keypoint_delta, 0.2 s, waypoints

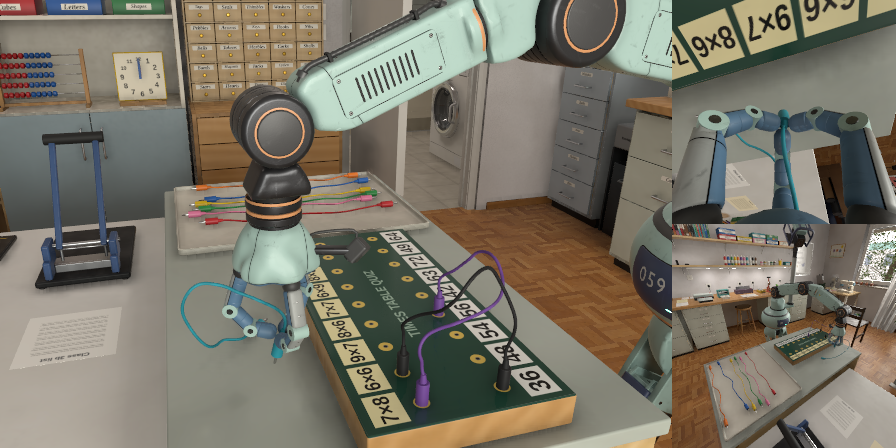R -67 367 565, -1 100 1, -49 0 -87, 8, tips 0 -13 132, 11 8 133, -9 3 130. Base. Camera 436, 0 37 93, 100 0 0

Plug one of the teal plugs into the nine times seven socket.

R498458498498500495506500509t500506496i491493493m507498497 B500501500
